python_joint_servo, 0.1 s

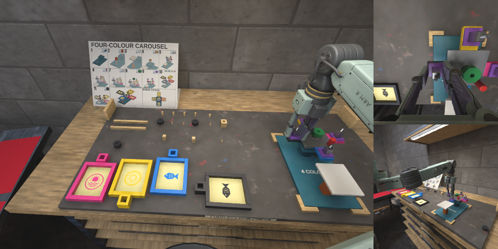R joints 79 100 -81 85 -80 100 7, 683 -324 128, 0 0 -100, 2 -100 0, 31. Torso joints 618. Base. Camera 239 5 553, 73 5 -68, 7 -100 0
arm.servo_j([1.380, 1.754, -1.414, 1.492, -1.397, 1.739, 0.127])
arm.gripper.move(0.031)
torso.move(0.618)
base.move(0.000, 0.000, 0.000)

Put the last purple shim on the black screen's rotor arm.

arm.gripper.move(0.046)
